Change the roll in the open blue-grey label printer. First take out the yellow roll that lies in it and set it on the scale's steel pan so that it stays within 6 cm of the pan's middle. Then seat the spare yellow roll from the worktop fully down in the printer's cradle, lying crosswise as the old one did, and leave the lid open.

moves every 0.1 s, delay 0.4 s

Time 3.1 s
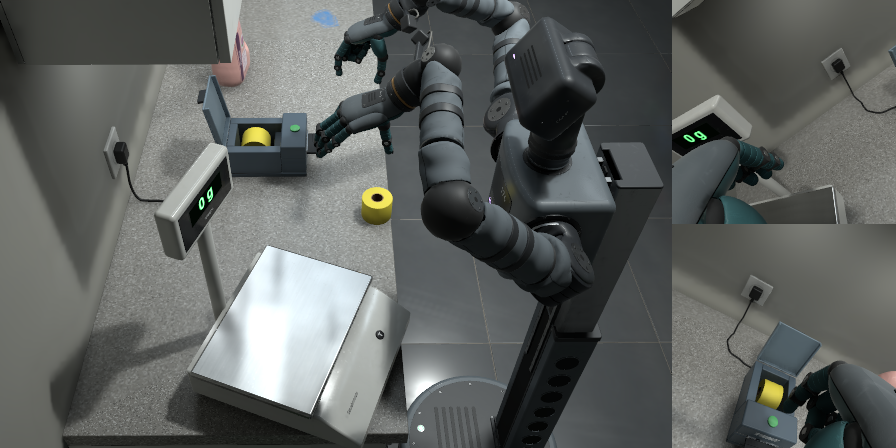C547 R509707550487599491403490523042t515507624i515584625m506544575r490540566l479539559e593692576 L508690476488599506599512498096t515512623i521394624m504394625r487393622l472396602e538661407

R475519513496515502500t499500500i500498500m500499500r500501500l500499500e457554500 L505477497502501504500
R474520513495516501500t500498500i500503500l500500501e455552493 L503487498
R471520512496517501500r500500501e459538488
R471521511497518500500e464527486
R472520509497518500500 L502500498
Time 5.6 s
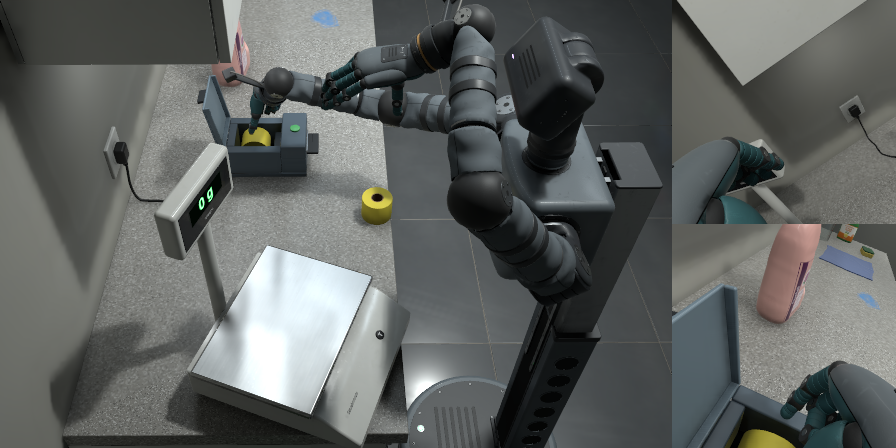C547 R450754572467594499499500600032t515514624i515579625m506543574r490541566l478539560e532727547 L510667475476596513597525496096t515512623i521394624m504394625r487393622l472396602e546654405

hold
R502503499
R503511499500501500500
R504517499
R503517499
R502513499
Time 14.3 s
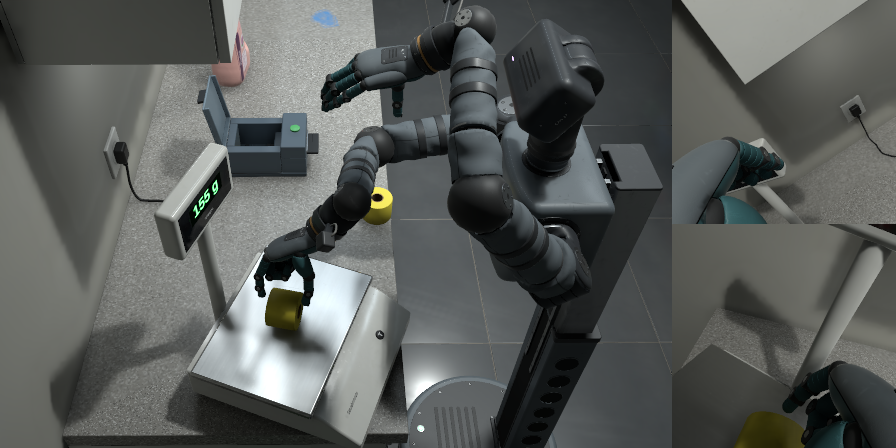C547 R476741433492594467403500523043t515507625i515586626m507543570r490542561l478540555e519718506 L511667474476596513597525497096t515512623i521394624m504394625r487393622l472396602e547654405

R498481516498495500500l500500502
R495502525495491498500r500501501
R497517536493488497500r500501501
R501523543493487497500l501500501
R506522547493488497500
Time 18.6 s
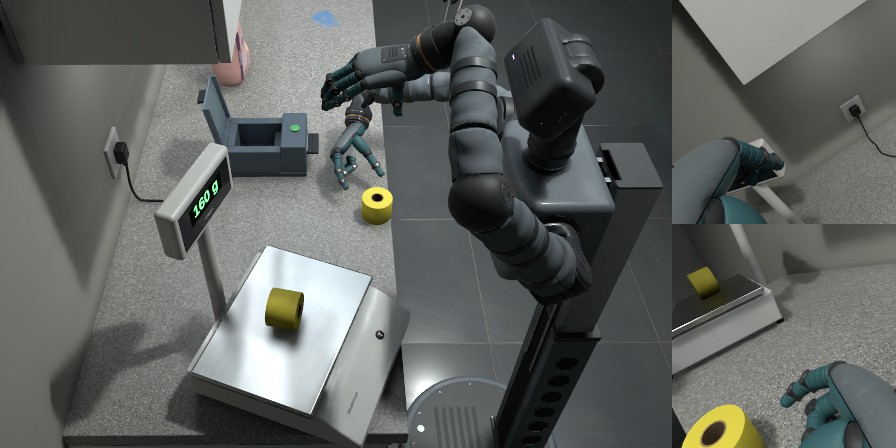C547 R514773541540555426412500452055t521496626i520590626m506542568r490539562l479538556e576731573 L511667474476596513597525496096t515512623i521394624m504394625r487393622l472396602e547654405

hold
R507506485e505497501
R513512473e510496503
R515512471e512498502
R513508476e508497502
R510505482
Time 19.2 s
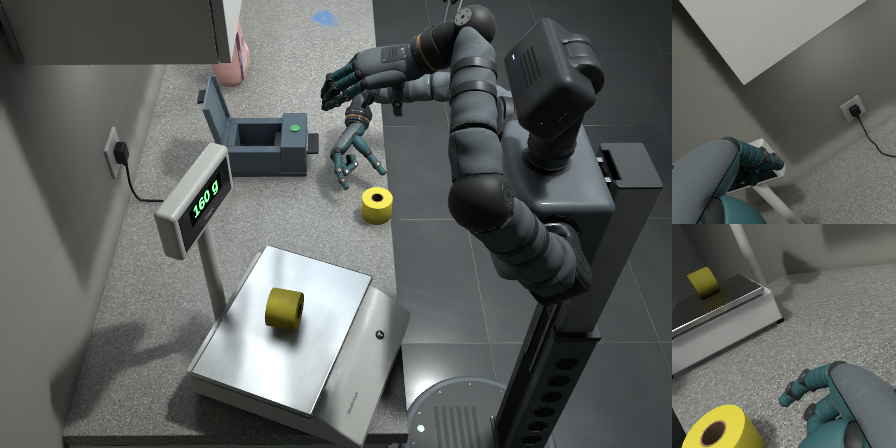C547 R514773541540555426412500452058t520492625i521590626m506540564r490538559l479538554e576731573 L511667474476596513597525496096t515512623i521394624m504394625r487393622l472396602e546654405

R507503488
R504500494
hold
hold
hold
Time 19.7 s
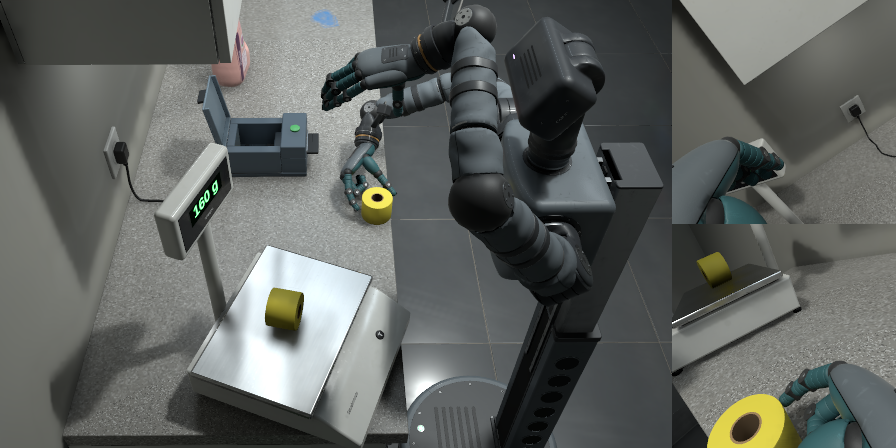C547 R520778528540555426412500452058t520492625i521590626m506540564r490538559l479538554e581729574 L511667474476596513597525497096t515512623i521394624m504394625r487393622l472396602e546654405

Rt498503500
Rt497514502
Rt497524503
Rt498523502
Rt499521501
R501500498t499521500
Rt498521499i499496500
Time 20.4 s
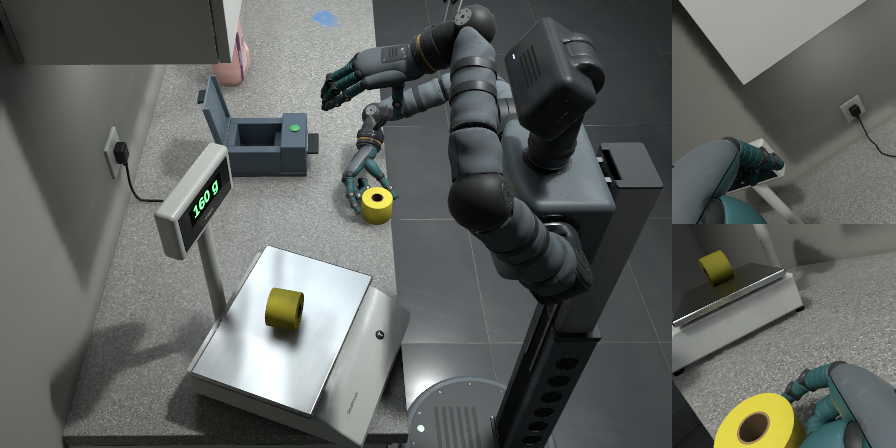C547 R520779527540555426412500452054t519496625i521590626m506540564r490538559l479538554e582728575 L511667474476596513597525496096t515512623i521394624m504394625r487393622l472396602e546654405

Rt498521498i499492500
Rt497521497i499490501
hold
Rt500519498i500488502
hold
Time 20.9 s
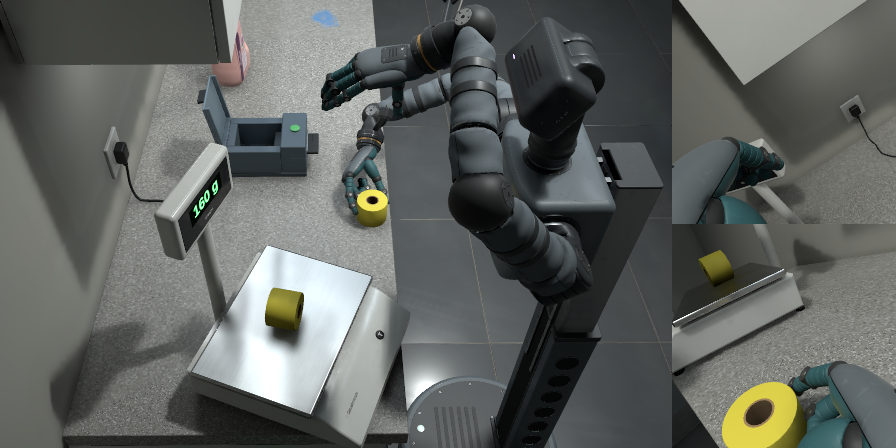C547 R520779527540555426412500452035t517519628i521598625m506540564r490538559l479538554e582728575 L511667474476596513597525496096t515512623i521394624m504394625r487393622l472396602e546654405

R501499499
R501494499
R501488499
R501480499
R501476499
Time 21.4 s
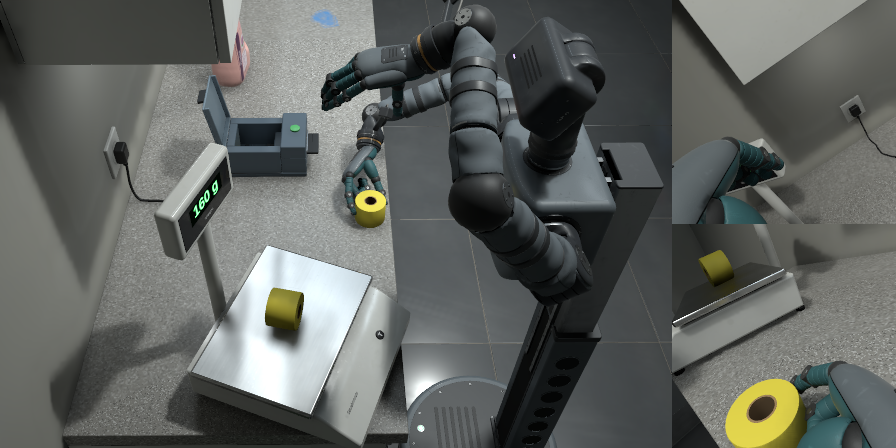C547 R520779527540555426412500452033t517522628i521601624m506540564r490538559l479538554e582728575 L511667474476596513597525497096t515512623i521394624m504394625r487393622l472396602e546654405

R502484499
R502494499
hold
hold
R493488503507500500500
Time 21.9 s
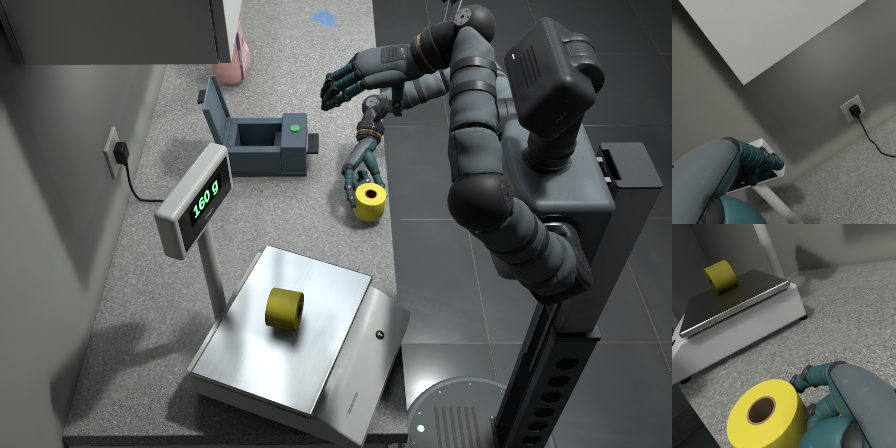C547 R520771527540555426412500452032t514523628i521601624m506540564r490538559l479538554e582722576 L511667474476596513597525496096t515512623i521394624m504394625r487393622l472396602e546654405

R483477507514501500500
R478474510517501500500
R477476511517501500500
R476477512517502501500
R474477514517503502500
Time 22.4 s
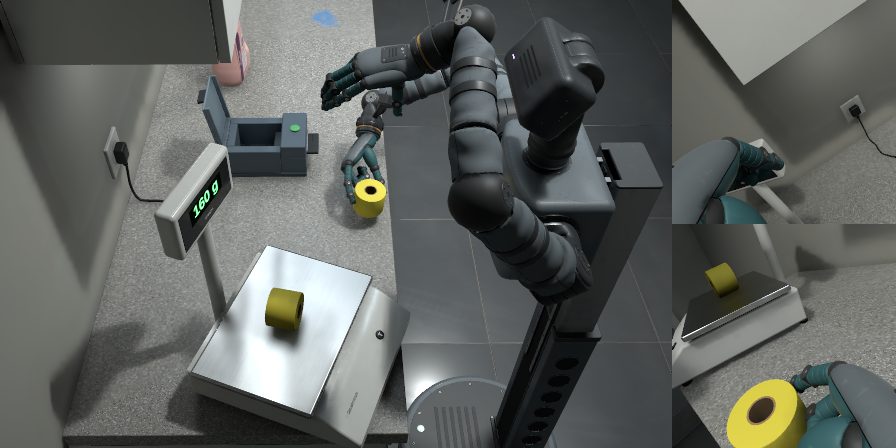C547 R519768528540558429412502452032t514523628i521601624m506540564r490538559l479538554e582719577 L511667474476596513597525496096t515512623i521394624m504394625r487393622l472396602e546654405

R473477514518503502500
R473477514518503502500
R472478515517502502500
R471478516518502503500
R471479516518502503500
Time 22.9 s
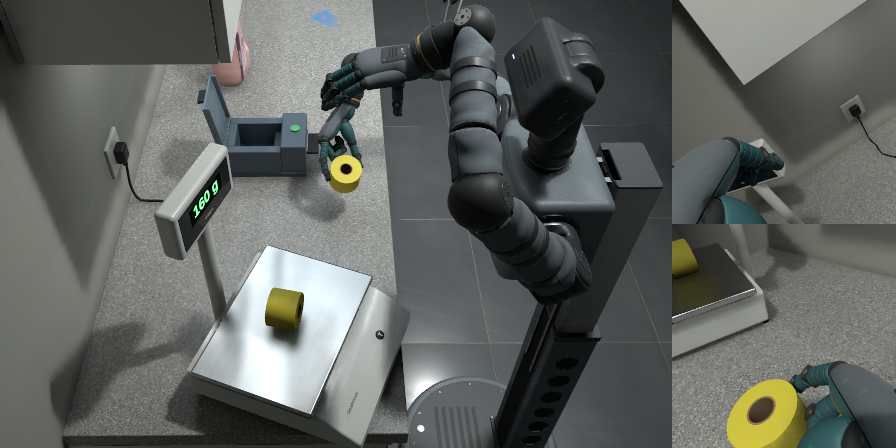C547 R505756536538578450411516458032t514523628i521601624m506540564r490538559l479538554e574721576 L511667474476596513597525497096t515512623i521394624m504394625r487393622l472396602e546654405

R471481516518502503500
R471484516518501503500
R471487518518501503500
R472492519518502503500
R472496519518501504500
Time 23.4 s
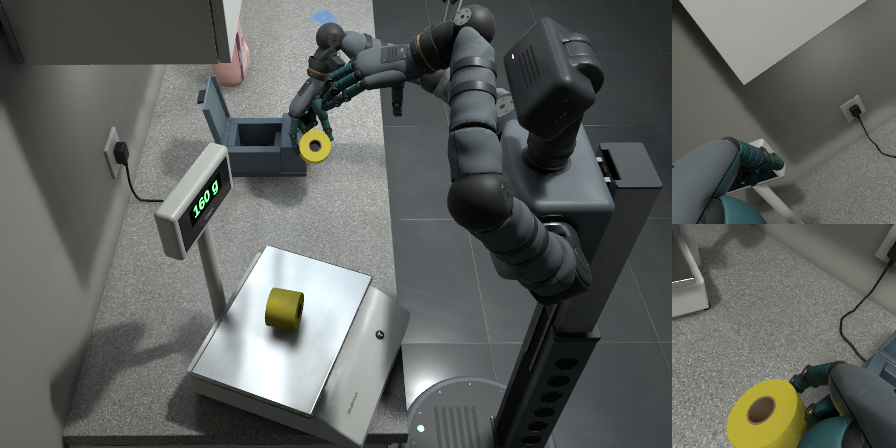C547 R488745546533592478408525470032t514523628i521601624m506540564r490538559l479538554e555721569 L510667474476596513597525497096t515512623i521394624m504394625r487393622l472396602e546654405

R472500520518501504500
R473505521518501504500
R474509520518501504500
R475512519518501504500
R478514516517501504500
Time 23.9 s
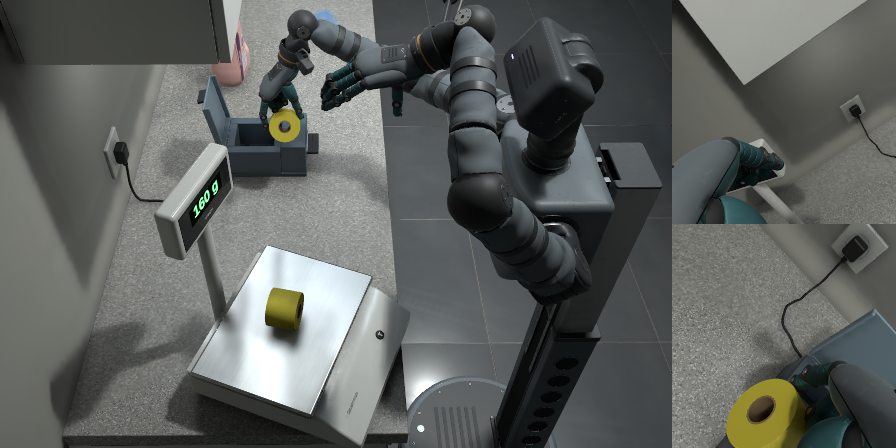C547 R471739558528596508406529483032t514523628i521601624m506540564r490538559l479538554e540713560 L511667474476596513597525497096t515512623i521394624m504394625r487393622l472396602e547654405

R483513513516501503500
R491508507510501502500
hold
hold
hold
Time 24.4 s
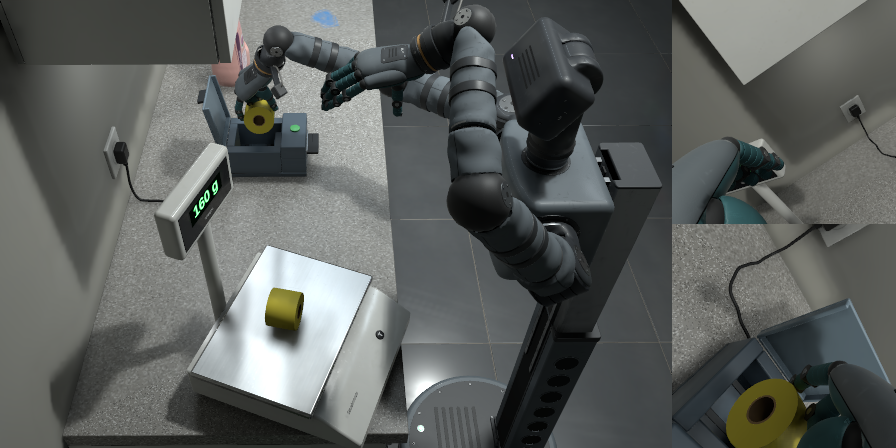C547 R456744571524589538404527496032t515523628i522601624m506540564r490538559l479538554e531711551 L510667474476596513597525497096t515512623i521394624m504394625r487393622l472396602e547654405

hold
hold
R502500498
R503500498
hold
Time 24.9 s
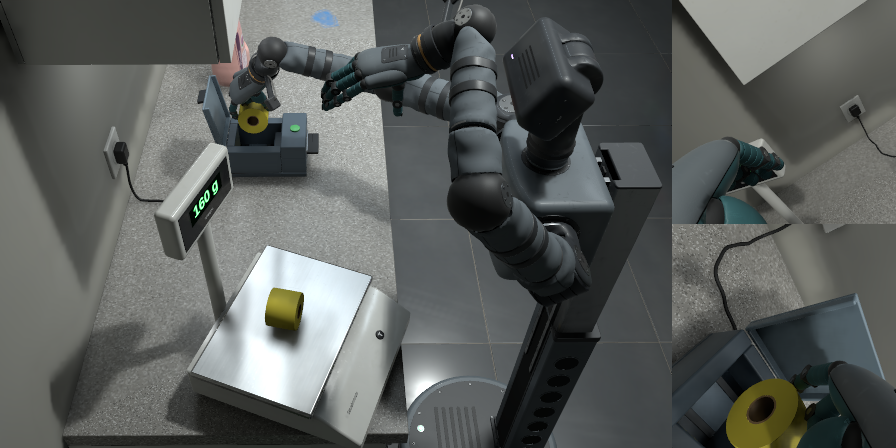C547 R454746573523586545403526500032t515523628i522601624m506540564r490538559l479538554e530711549 L511667474476596513597525496096t515512623i521394624m504394625r487393622l472396602e547654405

hold
hold
R503512497
R503525496
R502529497
R502527498
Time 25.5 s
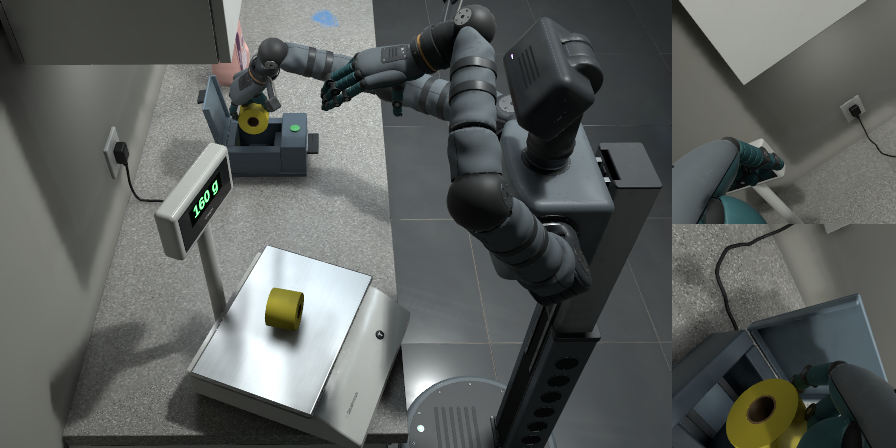C547 R454746573523586545403526499032t515523628i522601624m506540564r490538559l479538554e530712549 L511667474476596513597525496096t515512623i521394624m504394625r487393622l472396602e547654405

R502524498
R502520498
R502517498t507517498
R500513499t510517498
R500508498t510517498
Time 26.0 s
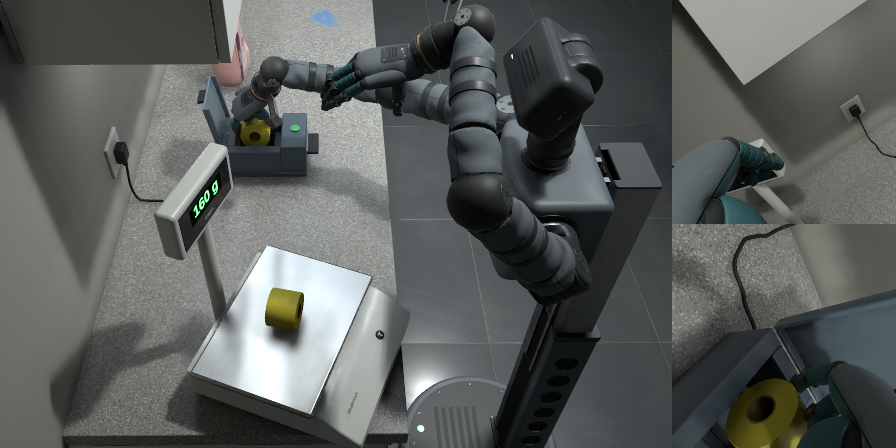C547 R454759572523586545403526500032t515523628i522601624m506540564r490538559l479538554e532718550 L510667474476596513597525496096t515512623i521394624m504394625r487393622l472396602e547654405

R500505498t506517498
Rt500516498i501488502
Rt493516498i502490502
hold
R500502498
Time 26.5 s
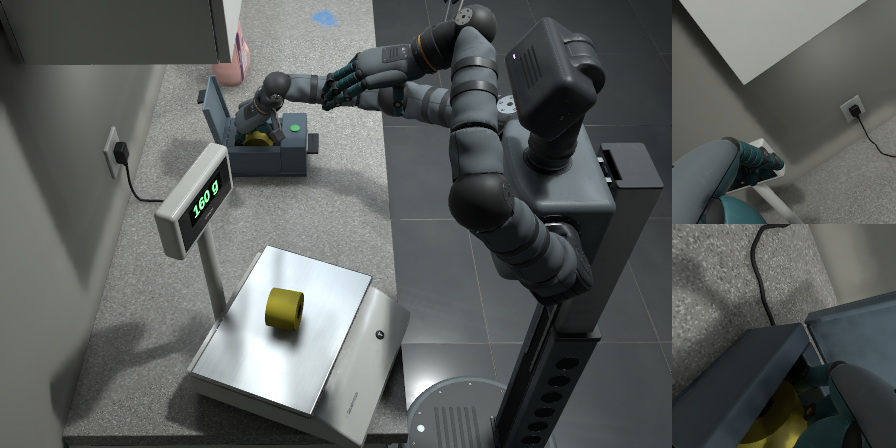C547 R455767572522586545403525499033t523522628i520600624m506540564r490538559l479538554e533722550 L511667474476596513597525496096t515512623i521394624m504394625r487393622l472396602e546654405

Rt505499499i499499501
Rt509496499i498496502
Rt509496499
R502500498501501499500t509498499i498497501
Rt508499499i500504499
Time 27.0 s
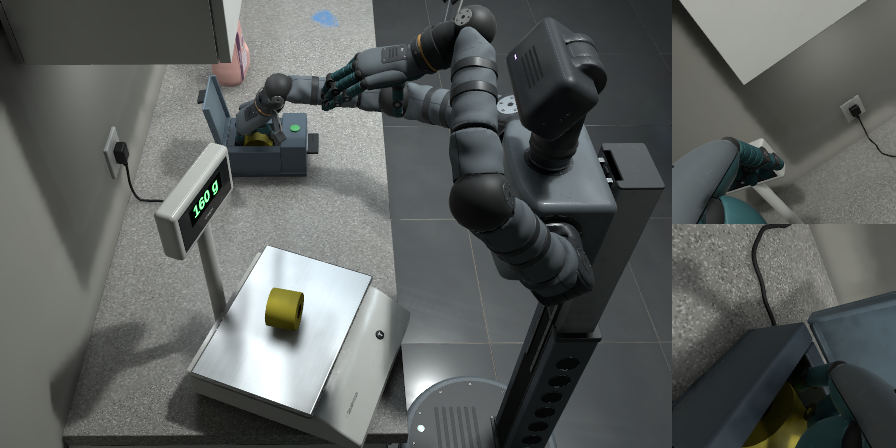C547 R454768572521587545403524499033t517523628i522601625m506540564r490538559l479538554e533722550 L511667474476596513597525497096t515512623i521394624m504394625r487393622l472396602e546654405

Rt506499499i501510497
R503500499t503499499i503510497
Rt500498499i504509497
hold
R501500498t493499499i500504498
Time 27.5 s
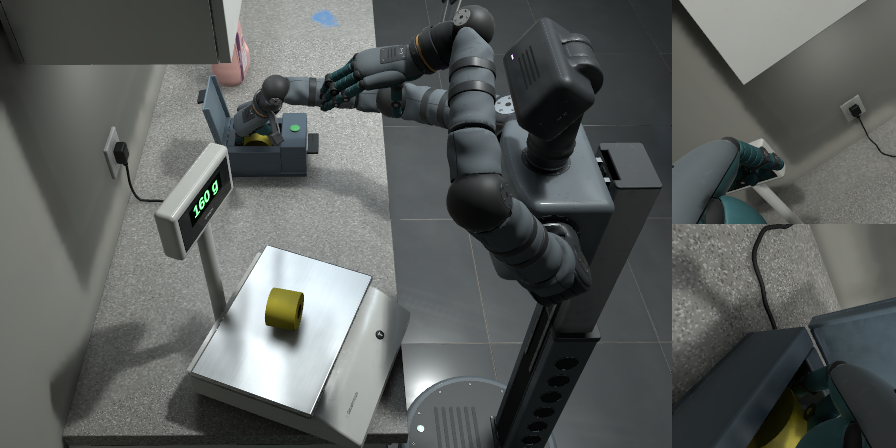C547 R453768572522586546403525499038t524517627i520600626m506540564r490538559l479538554e532722549 L510667474476596513597525497096t515512623i521394624m504394625r487393622l472396602e546654405

Rt491500499i499504498
Rt495499499i498504498
R501499499500500500500t501499499i498508497
Ri498507497
Rt503499500i498505498
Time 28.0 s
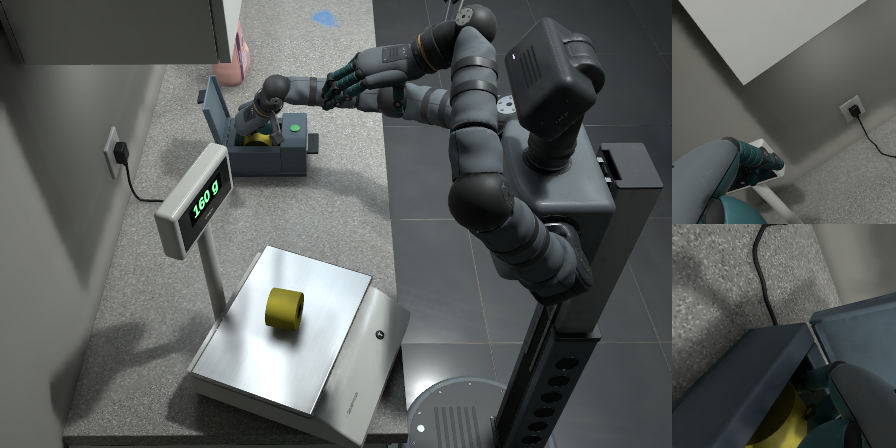C547 R454768572523586546403526500042t522515626i522605624m506540564r490538559l479538554e532722549 L511667474476596513597525496096t515512623i521394624m504394625r487393622l472396602e546654405

R500497498m499500500
R501491499i499502499
R501483499i500501500m499500501
R502474498i500498501
R504467498i501497502m501500500
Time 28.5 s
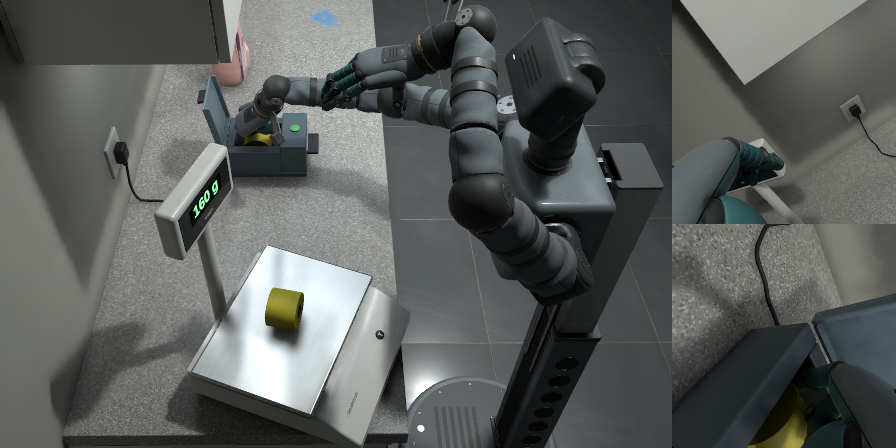C547 R454768572523586546403526500043t521514625i521605624m506540564r490538559l479538554e532722549 L511667474476596513597525497096t515512623i521394624m504394625r487393622l472396602e546654405

R508461498i502500500e501482506
R514458499i501502500
R522460500i500504499
R527464499
R527473499
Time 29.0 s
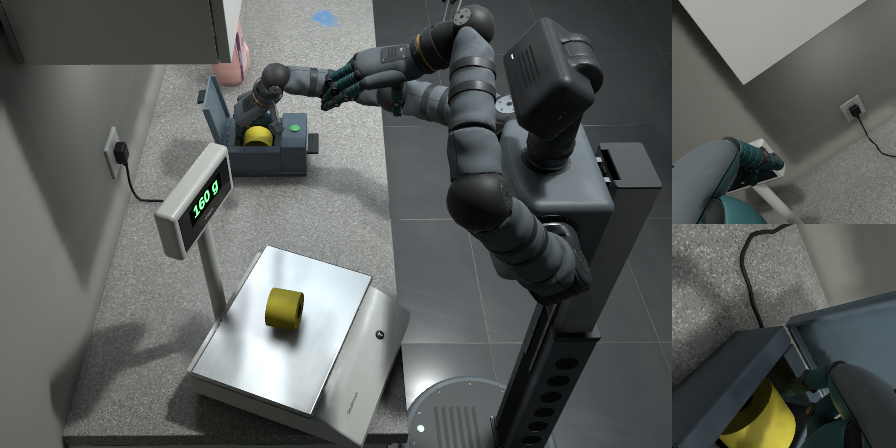C547 R455759572523586546403526500043t522514625i520604625m505540564r490538559l479538554e532719551 L510667474476596513597525497096t515512623i521394624m504394625r487393622l472396602e547654405

R524482499
R515491499
hold
hold
hold
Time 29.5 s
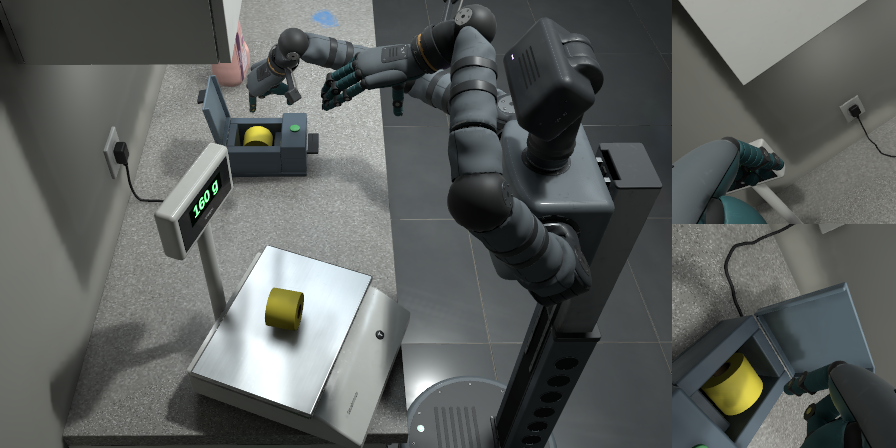C547 R466739572522586546403525500044t522514625i521605625m506540564r490538559l479538554e539713560 L511667474476596513597525496096t515512623i521394624m504394625r487393622l472396602e547654405

hold
hold
R502498499
hold
hold
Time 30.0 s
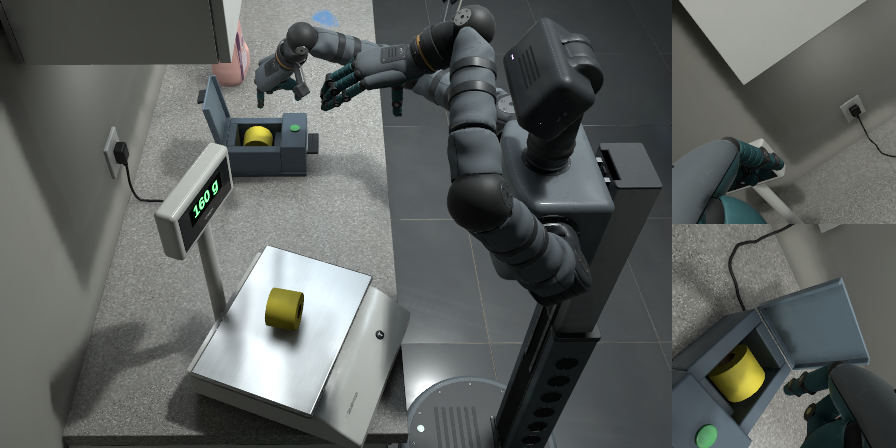C547 R469737572523586546403526500044t522514625i521604625m506540564r490538559l479538554e541712561 L510667474476596513597525497096t515512623i521394624m504394625r487393622l472396602e547654405

hold
hold
hold
hold
hold
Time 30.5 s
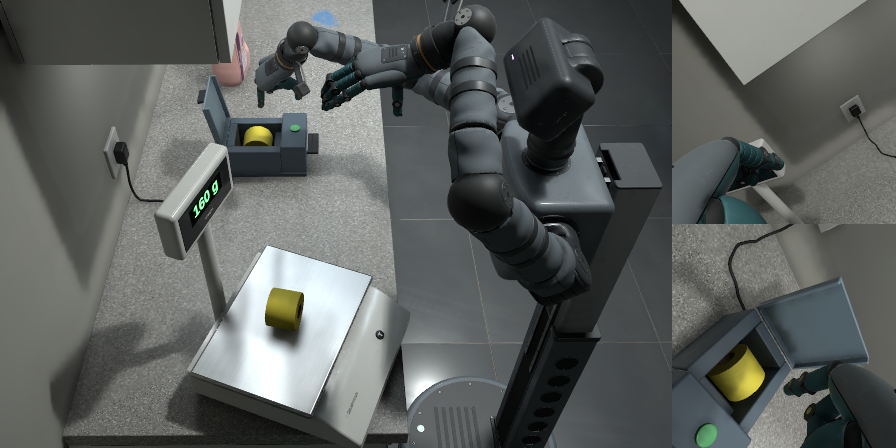C547 R469737572523586546403526500044t522514625i521604625m506540564r490538559l479538554e541712561 L511667474476596513597525496096t515512623i521394624m504394625r487393622l472396602e547654405

hold
hold
hold
hold
hold
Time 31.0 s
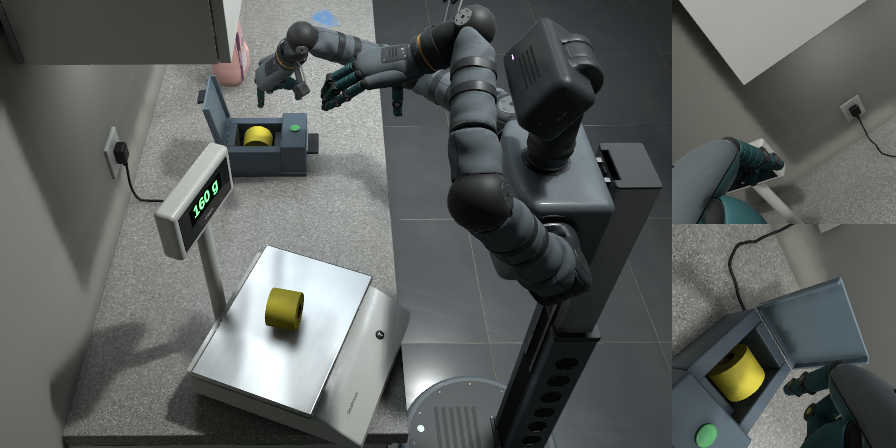C547 R469737572523586546403526500044t522514625i521604625m506540564r490538559l479538554e541712561 L511667474476596513597525496096t515512623i521394624m504394625r487393622l472396602e547654405

done
